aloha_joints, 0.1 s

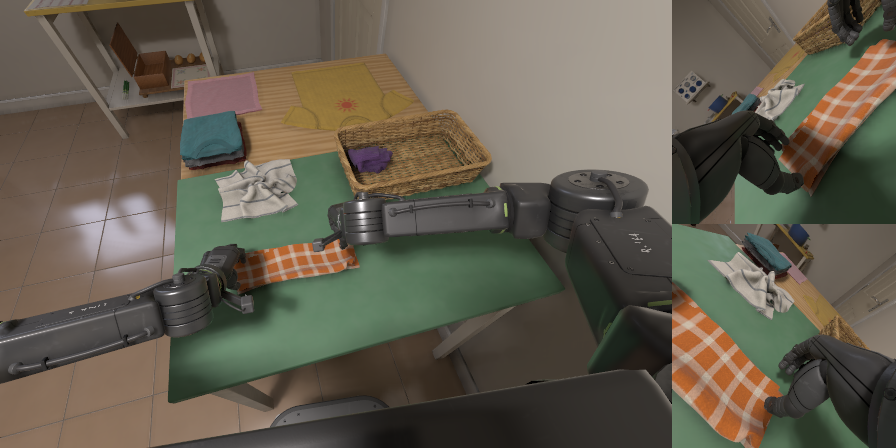R joints 66 36 -97 112 26 -69 82, 481 -66 852, -1 0 -100, 99 16 -1, 40, tips 12 13 104, 17 66 106, 3 66 106, -11 66 102, -23 68 92. L joints 46 56 -89 127 0 -65 84, 429 153 838, 17 -2 -98, -98 14 -18, 40, tips 12 -13 104, 18 -65 105, 3 -66 105, -10 -66 102, -23 -67 92. Torso joints 753. Base. Head -8 55. Camera 124 -9 1412, 57 -8 -82, -14 -99 0
[0.804, 0.973, -1.550, 2.214, 0.004, -1.141, 1.462, 0.50, 0.012, -0.013, 0.104, 0.018, -0.065, 0.105, 0.003, -0.066, 0.105, -0.010, -0.066, 0.102, -0.023, -0.067, 0.092, 1.153, 0.630, -1.696, 1.953, 0.460, -1.205, 1.427, 0.50, 0.012, 0.013, 0.104, 0.017, 0.066, 0.106, 0.003, 0.066, 0.106, -0.011, 0.066, 0.102, -0.023, 0.068, 0.092, 0.753, 0.000, 0.000, 0.000, -0.139, 0.958]

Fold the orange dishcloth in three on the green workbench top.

[0.754, 0.988, -1.570, 2.192, -0.106, -1.069, 1.486, 0.50, 0.012, -0.013, 0.104, 0.018, -0.065, 0.105, 0.003, -0.066, 0.105, -0.010, -0.066, 0.102, -0.023, -0.067, 0.092, 1.153, 0.629, -1.696, 1.951, 0.461, -1.205, 1.426, 0.50, 0.013, 0.013, 0.104, 0.017, 0.066, 0.106, 0.003, 0.066, 0.106, -0.011, 0.066, 0.102, -0.023, 0.068, 0.092, 0.753, 0.000, 0.000, 0.000, -0.138, 0.958]
